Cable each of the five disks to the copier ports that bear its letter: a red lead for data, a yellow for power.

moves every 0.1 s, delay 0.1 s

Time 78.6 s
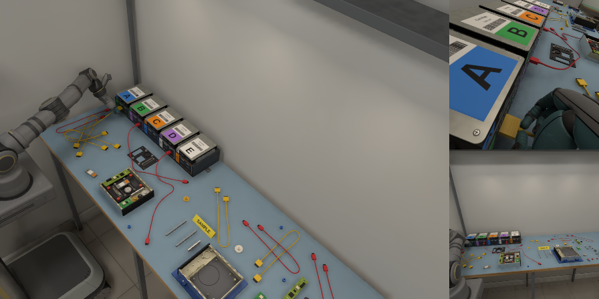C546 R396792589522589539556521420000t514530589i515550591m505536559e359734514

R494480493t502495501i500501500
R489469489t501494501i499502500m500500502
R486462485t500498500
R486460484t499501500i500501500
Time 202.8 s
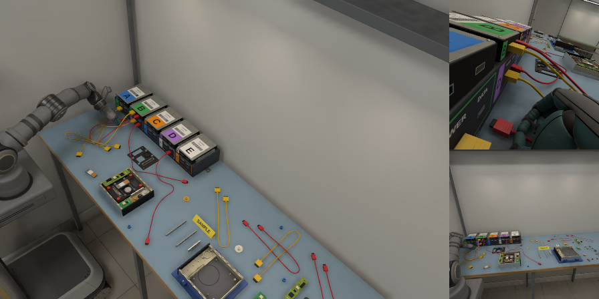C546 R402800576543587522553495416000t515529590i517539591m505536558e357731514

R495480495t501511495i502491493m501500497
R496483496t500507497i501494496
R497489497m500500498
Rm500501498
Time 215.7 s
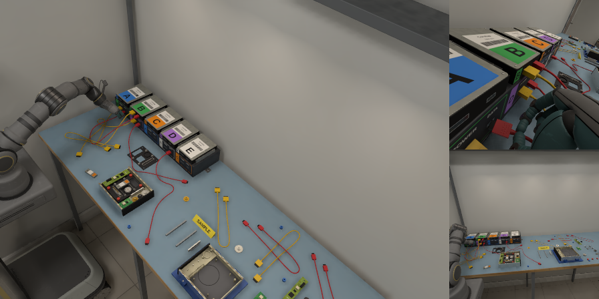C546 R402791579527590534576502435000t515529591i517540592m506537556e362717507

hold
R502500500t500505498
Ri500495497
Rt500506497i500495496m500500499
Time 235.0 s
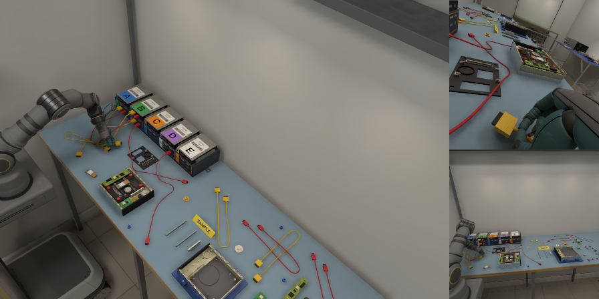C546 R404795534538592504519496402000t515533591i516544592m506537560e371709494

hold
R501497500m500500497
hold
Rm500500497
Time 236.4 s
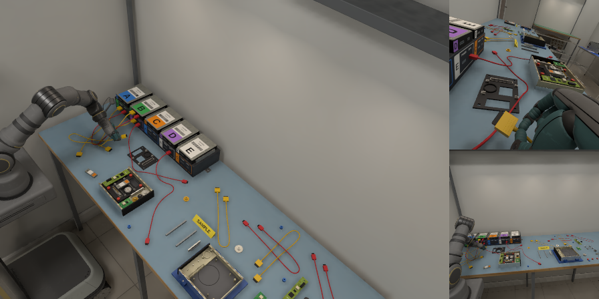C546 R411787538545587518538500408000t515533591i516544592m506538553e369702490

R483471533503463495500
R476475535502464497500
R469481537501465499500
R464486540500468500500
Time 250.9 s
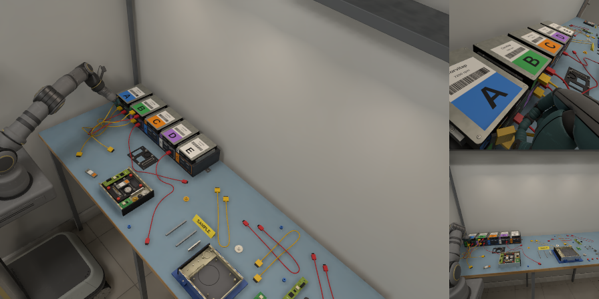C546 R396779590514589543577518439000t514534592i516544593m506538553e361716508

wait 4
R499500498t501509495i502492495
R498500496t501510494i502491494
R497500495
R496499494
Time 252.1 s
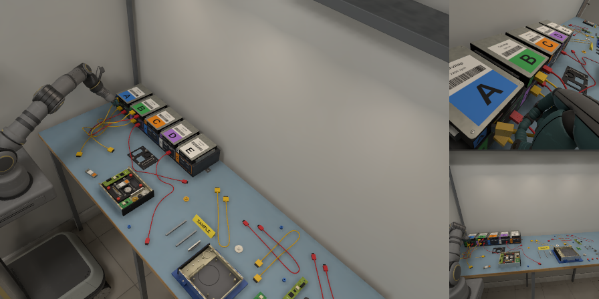C546 R394779588514589543577518439000t515534592i516544593m506538553e361714507

hold
hold
hold
R498500498500498499500
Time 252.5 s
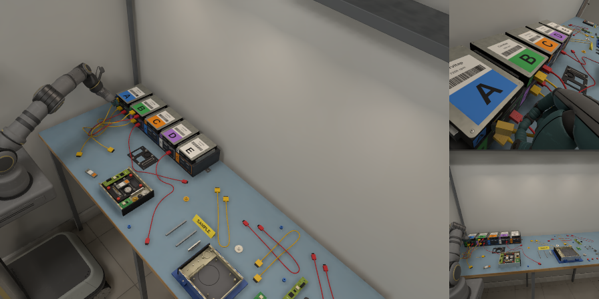C546 R394780588514589543577518439000t515534592i516544593m506538553e361714507

R494501496500495499500
R488504492501489498500
R483507490502483497500
R479514490502477495500
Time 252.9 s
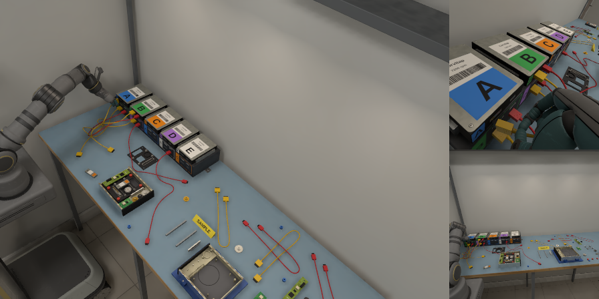C546 R393780588513589544579517442000t515534592i516544593m506538553e361712505

R478521493501473494500
R479527496501472493500
R482530499500473493500
R486529500500478493500
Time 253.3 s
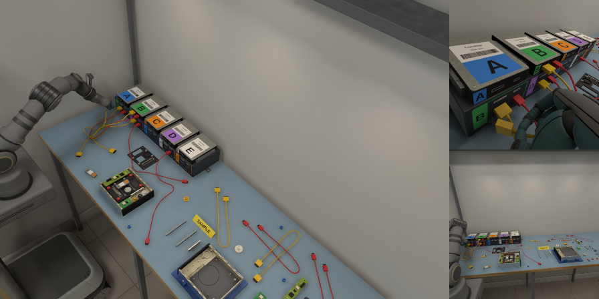C546 R386785586507588548592513464000t515534592i516544593m506538553e362706501

R489528501500483494500
R493526501500489495500
R496523501500493496500
R498519500500496497500
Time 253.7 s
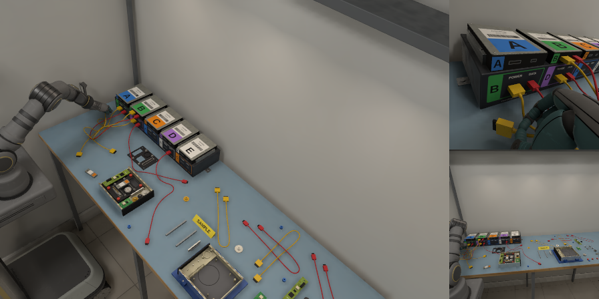C546 R382794586503587548598506483000t515534592i516544593m506538553e362707501

R499514500
R500509500500499498500
hold
hold
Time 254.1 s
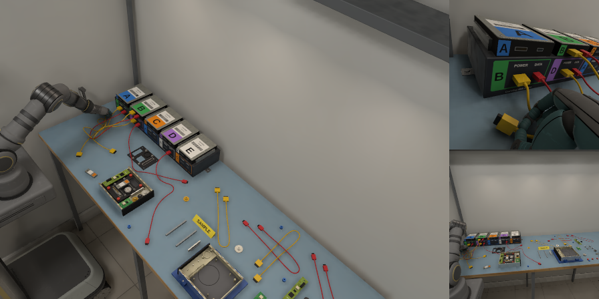C546 R382799586503587549599503487000t515534592i516544592m506538553e362710503

R500500500500500500500
hold
hold
hold
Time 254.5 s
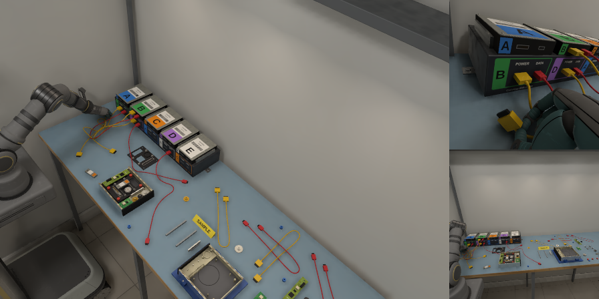C546 R382799586504587548599503487000t515534592i516544592m506538553e362710504

hold
Rt501504496i501497496m500499502
Rt500494499i499508499m499498506
Rt499486500i498514499m499500507
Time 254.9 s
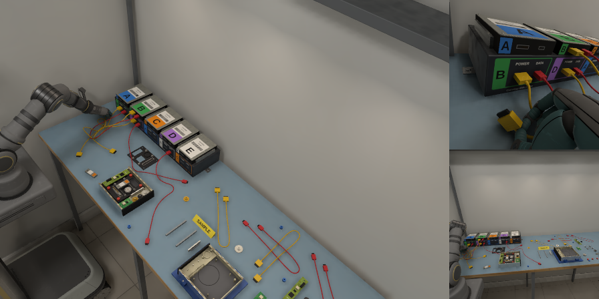C546 R382799586504587548599503487000t515534591i516544592m506538553e362710504

Rt499484500i498515500m500501506
Rt500490500i499511500
Ri500504500m500500503
Rt500499500i500502500
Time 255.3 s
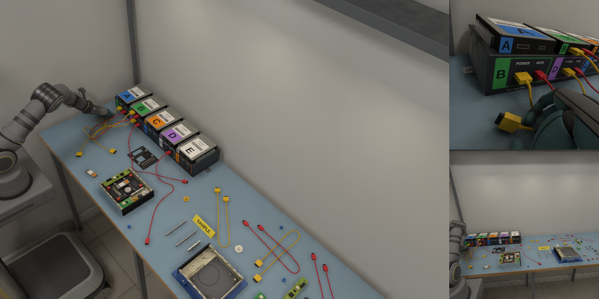C546 R382799586504587548599503487016t514520590i514559591m506537560e362710504

hold
hold
Ri500500501
hold
hold
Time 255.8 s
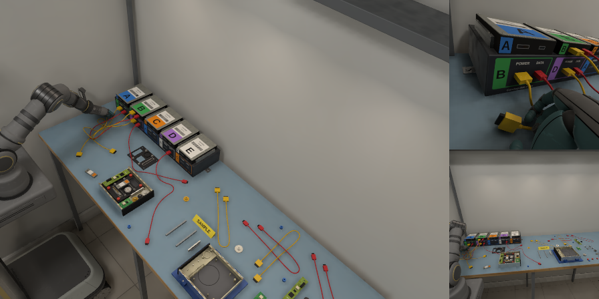C546 R382799586504587548599503487017t514519590i514561592m505537562e362710504

hold
Ri500499500
R501498499i499499500
R501496499
R500488498500500501500
R500479496
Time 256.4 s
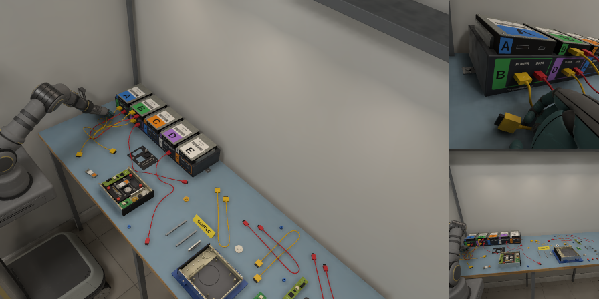C546 R382799586504587548599503487017t514519590i514559592m505537562e362710504

R500468492500502502500i500500499
R501460486499504502500t500503500i500497500
R503455476498511503500t501505500i501495500
R504452467496517503500t500505500e495470474
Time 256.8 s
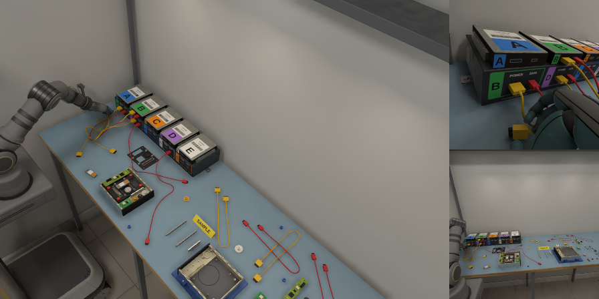C546 R382792584503587548599504486016t514519590i514559592m505537562e361705500

R506456459496525503500t500501499i500499499
R506462456496530503500t500503499i500497498m500500499
R506473457497536502500t500501500i500499500m500499500
R505483459497539500500t500499500i500497500
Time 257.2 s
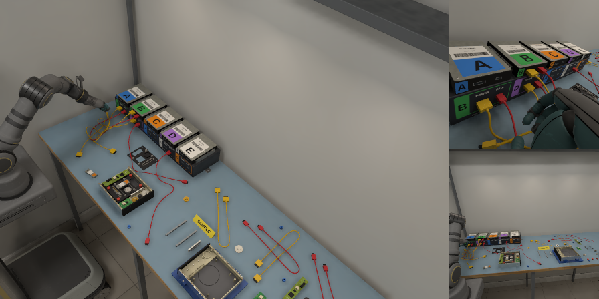C546 R383778574511589544594506465010t514524590i515555591m505537562e359696493

R504491462498542498500t500499501i500501501m500500501
R504496464498543497500
R504499465498544496500
R504501465497544497500
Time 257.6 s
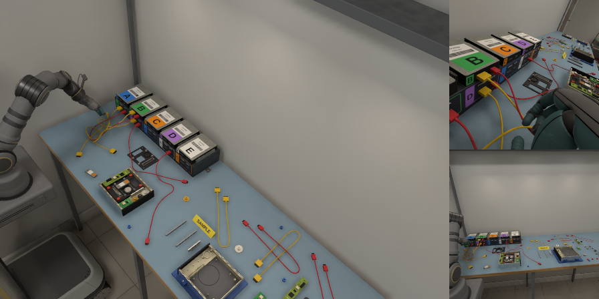C546 R385774562527590535572505431009t514524591i515554592m505536562e357695493

R505501465497544497500
R505501466497544497500
R506501466497544497500
R506501467496544497500
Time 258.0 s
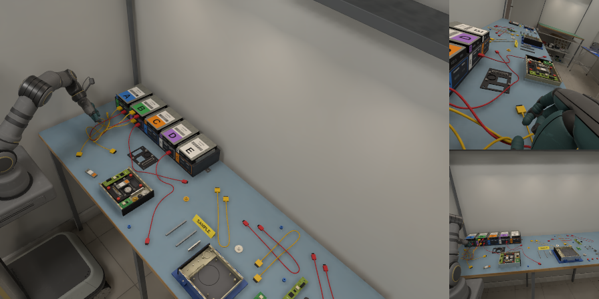C546 R387774551542589517534502406009t514524591i515555592m505537563e358698497

R507503468496542498500
R507506470496540498500
R508513472497535499500
R509519475497530499500
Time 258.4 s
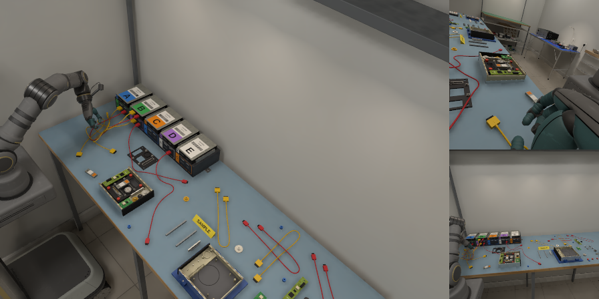C546 R389775540547588494490498401009t514524591i515555592m505537563e360703499

R510526479498523500500
R510528484498517500500
R508526489
R506521494
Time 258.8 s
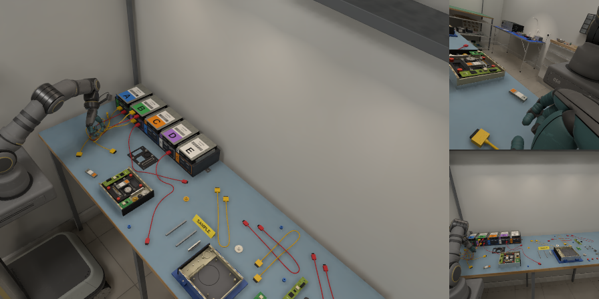C546 R391782533543588478463495407009t514524591i515555592m505537563e365708500

R503513496
hold
hold
hold
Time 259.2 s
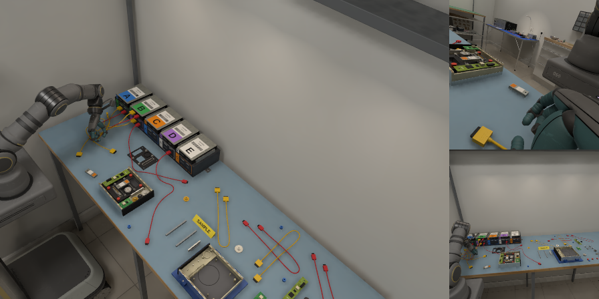C546 R392787532542587476459495409009t514524591i515555592m505537563e366711501

hold
R504505498
R508510495
R515520491500499500500
R520527488500498500500
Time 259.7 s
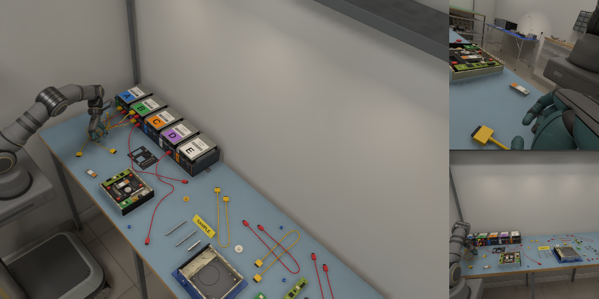C546 R393788531542587476459495409009t514524591i515555592m505537563e367712501

R520530488
R516528491
R510522495
R505515497
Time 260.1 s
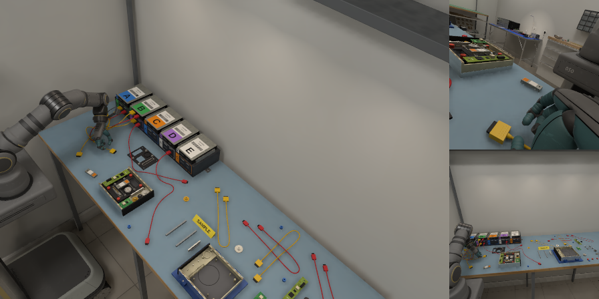C546 R399796528543587477460495408009t514524591i515555592m505537563e369716501

hold
hold
hold
R500501499
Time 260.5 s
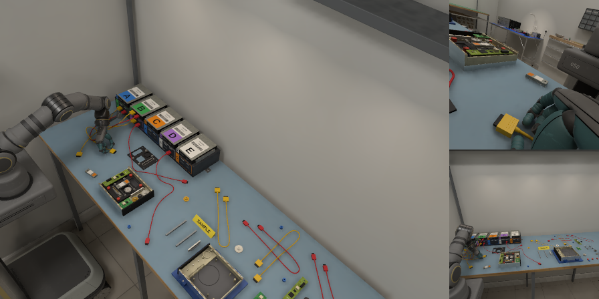C546 R400800528543587477461495408009t515524590i515555592m505537563e370718501

Rt500505500i500495500
hold
Ri501495500
Ri501495500
Ri500495500
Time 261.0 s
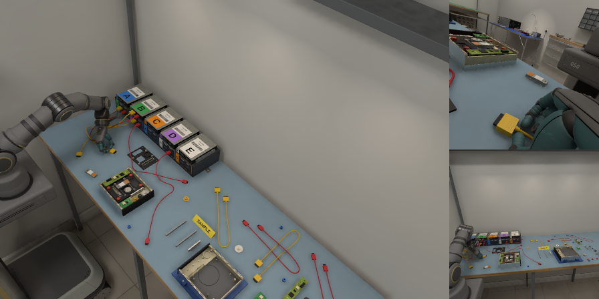C546 R400800528543587477461495408003t515527590i515550592m505537563e370718501

Ri500495500
Rt499503500i500495499
Rt499504500i501495499
Rt499504500i501495499
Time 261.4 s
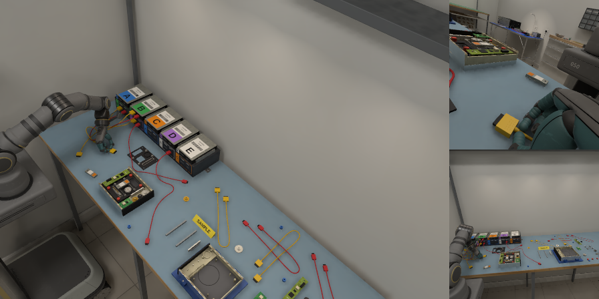C546 R400800528543587477461495408000t515529591i516544592m505537563e370718501

Rt499504500i501496499
Rt499505500
Rt499501499i500499499
Rt499504498i500496497m500500499
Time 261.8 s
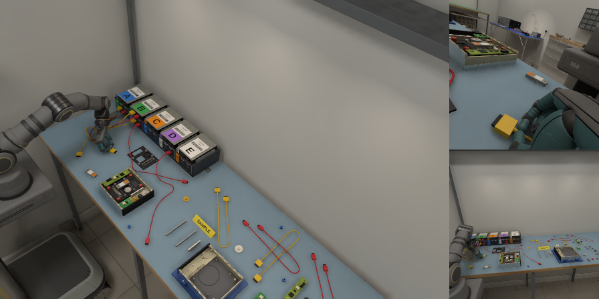C546 R400800528543587477461495408000t516530591i517543592m505537563e370718501

Rt500507496i501493495m500500497
Rt500509495i502491494
Rm500500497
R501499499m500500497
R502496498t500509496
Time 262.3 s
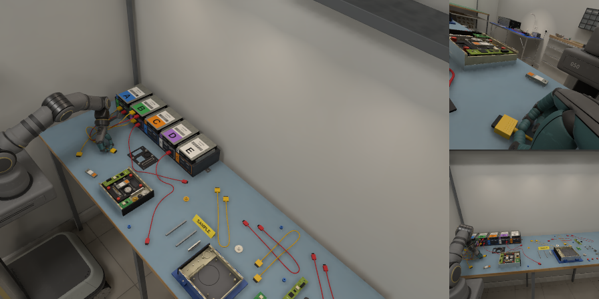C546 R400800528543587477461495408000t516530591i516542592m505537560e370718501

R503491498m500500497
R505484497t500508496i502493495
R506481497t500505498i501495497m500500497
R506482497t500504498i501496497
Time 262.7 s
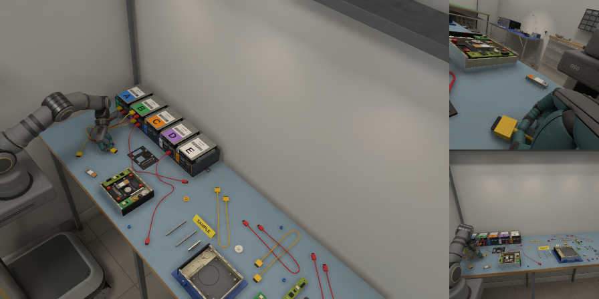C546 R400798527543587477461495408000t516530591i516542592m505537556e370717501

R505486498
hold
hold
R501498499
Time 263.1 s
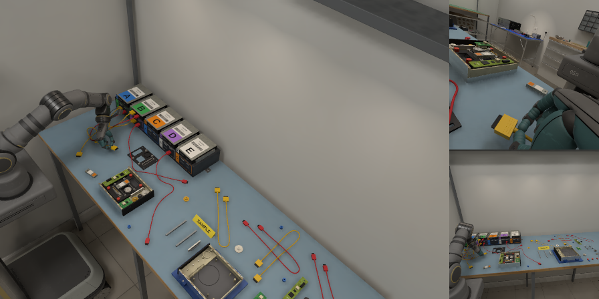C546 R402794526543587477461495408000t516530591i516542592m505537554e370714499

hold
hold
hold
R502500499501497500500
R504499499501493500500
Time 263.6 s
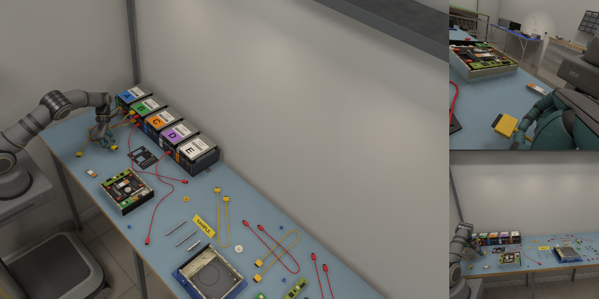C546 R402793526543587477461495408000t516530591i516542592m505537554e370714499

R509498498502485500500
R515497497503476499500
R521497497503468499500
R525496498503462499500
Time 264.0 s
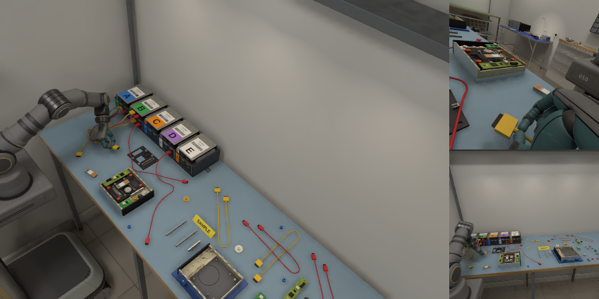C546 R404793526545588483472497404000t516530591i516542592m505537554e370711497

R527496501503459500500
R529496503502457500500
R530496507501457501500
R532496510500457500500t500505498i501495497
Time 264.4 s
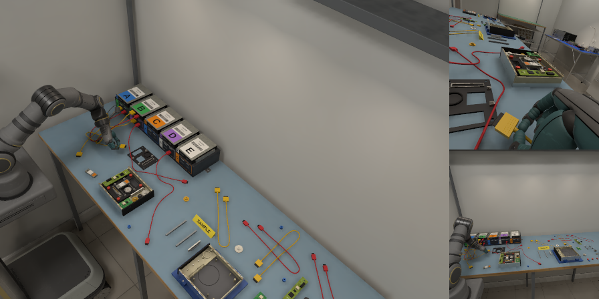C546 R412792527548587505511500401000t516530591i516543592m505537554e368703492

R533496513500457500500t500506497i501494496m500501500
R533497515500457500500m500501499e503488479
R533498518500459500500t500507496i501493495
R533499520499462499500t500508496i502492495
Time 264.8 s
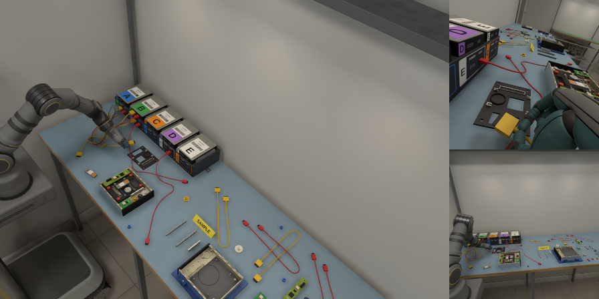C546 R421791531541588526553500415000t516530591i516542592m505538554e368698486

R532501521498469497500t500509496m500500499
R530501521497476495500
R525502519497483494500
R520501516497488494500t500507496
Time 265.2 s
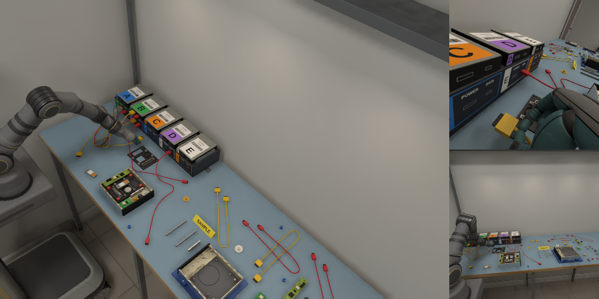C546 R431791537531588537579497439000t515531591i516542592m505538553e370698483

R513501511498492496500t500505498i501495497
R508500506499495497500t500504498m500500501
R505499503
hold
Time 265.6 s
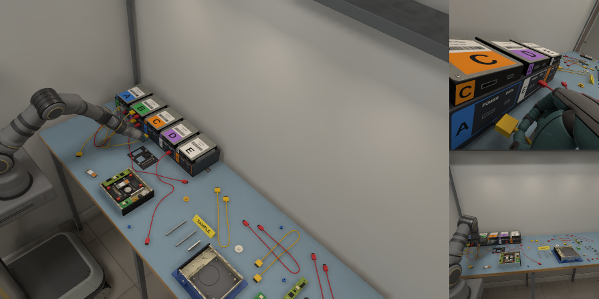C546 R436791542531587538585491449000t515530591i516543592m505538553e372701484

Rm500500501
hold
hold
hold
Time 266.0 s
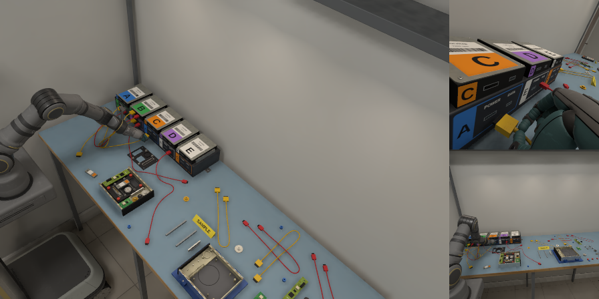C546 R436791542532587538586491449000t515530591i516543592m506538554e372701484

R500500500
R500500502
R500500503
R501500505
R502500505
R503499505
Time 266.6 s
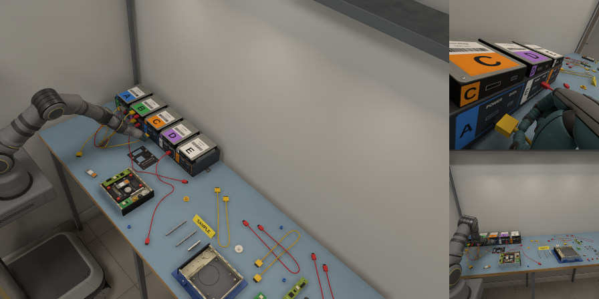C546 R436791543532587538586491449000t515530591i516543592m506538554e372701485

R503499504
R503500503
R502500502500501500500
R502500501500503500500
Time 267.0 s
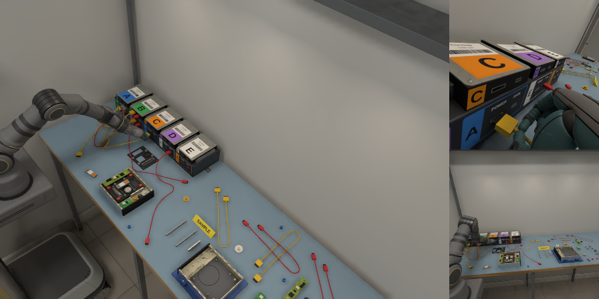C546 R437791544532587538586491449000t515530591i516543592m506538554e372702485

R501500501500508500500
R500500501500513500500
R499500501500516500500
R499500502500516500500
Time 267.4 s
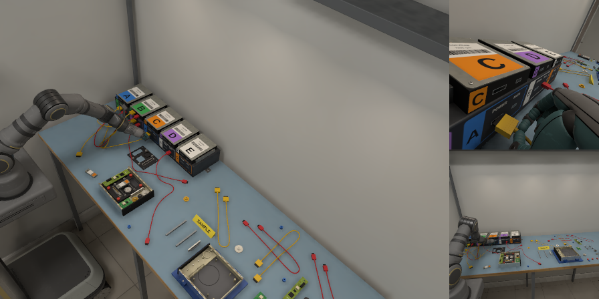C546 R437791544534587536583491444000t515530591i516543592m506538554e372704487

R499500503500513500500t500506497i501494496
R499500504500510500500m500500499
R499500505t500507496i502493495
R500500506t500508496i502492495
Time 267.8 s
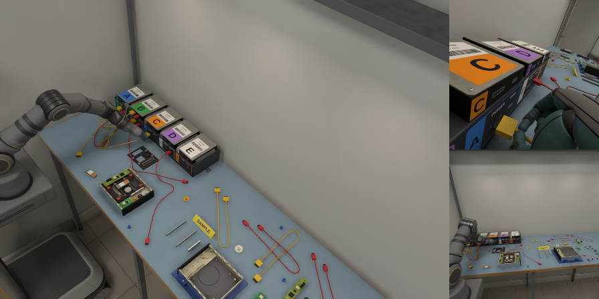C546 R437792545539587530573491432000t515530591i516542592m506538554e372707491

R501499506t500509496
R501500505500499501500
hold
hold
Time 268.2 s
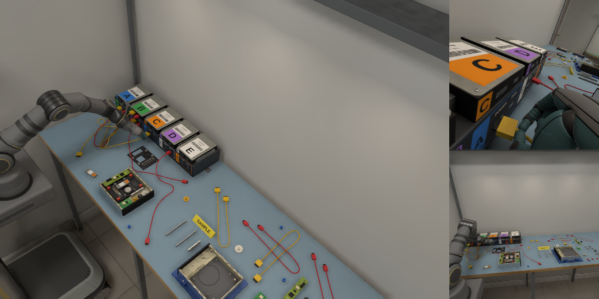C546 R437791546540587529572491431000t515531591i516543592m506538553e372708491

Ri502491494
hold
hold
R500500501
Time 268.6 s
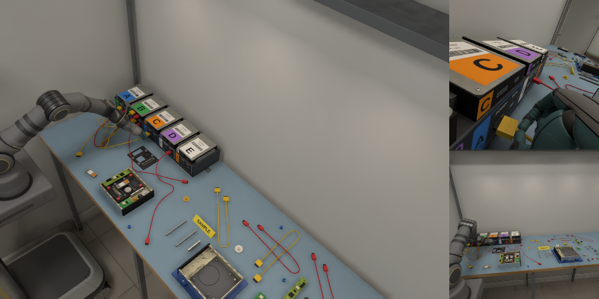C546 R437791546539587530572491431000t515531591i516543592m506538553e372707491

R498500499
R496500498
R496500496
hold
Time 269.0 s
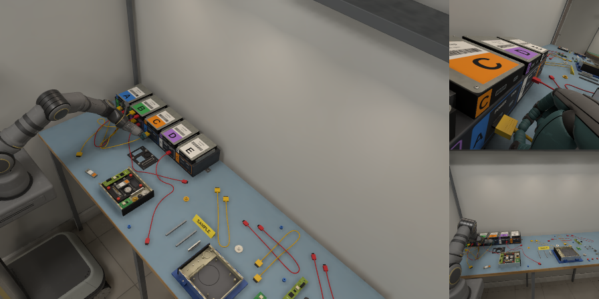C546 R436791546539587530572491432000t515531591i516543592m506538553e372707491

R498499497t500506497i501493496m500500499
Rt500504498i501495497
Rm500500501
hold
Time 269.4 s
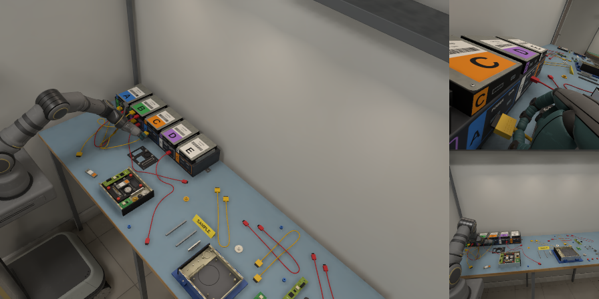C546 R435791545539587530572491432000t516531591i517542592m506538552e372706490

hold
Rm500500501
hold
R501500499500499500500
R501500498500496500500
